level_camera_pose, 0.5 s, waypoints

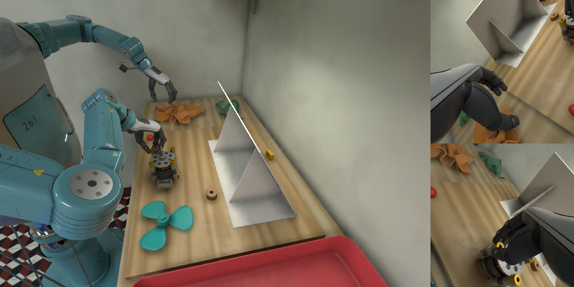R -210 431 551, -1 100 0, 82 0 58, 8, tips 14 34 124, 24 55 125, 6 59 125. L -221 380 827, 0 100 0, -98 0 20, 53, tips 15 -13 124, 24 -80 125, 6 -81 125. Base. Camera 547, 0 60 80, 100 -1 0
R448608388499600500582500558008t500500500i500500500m500500500 L445595457500600500402500520053t500500500i500500500m500500500 B500500500

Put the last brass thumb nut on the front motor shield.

R448608388500600500600500495000t499512496i498497499m500490495 Lm500501500
